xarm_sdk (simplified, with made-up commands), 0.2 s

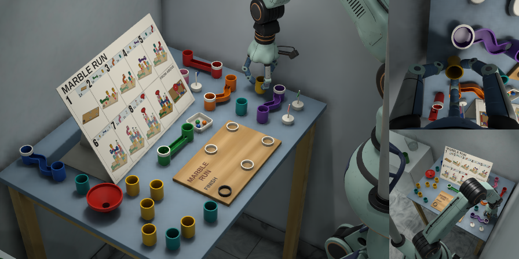R 457 -166 52, 1 0 -100, 17 99 0, 28, tips 0 -22 145, 20 11 146, -18 12 145. Base. Camera -347 1207 1202, 47 -60 -65, -80 -61 -1
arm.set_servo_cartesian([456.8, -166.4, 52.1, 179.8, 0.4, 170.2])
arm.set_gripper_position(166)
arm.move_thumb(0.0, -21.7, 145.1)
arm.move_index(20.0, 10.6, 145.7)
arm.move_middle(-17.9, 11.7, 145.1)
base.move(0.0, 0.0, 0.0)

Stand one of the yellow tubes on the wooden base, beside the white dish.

arm.set_servo_cartesian([454.3, -148.2, 83.1, 179.8, 0.4, 172.2])
arm.set_gripper_position(76)
arm.move_thumb(0.0, 2.3, 132.1)
arm.move_index(-13.2, -7.7, 122.1)
arm.move_middle(12.1, -8.3, 123.1)
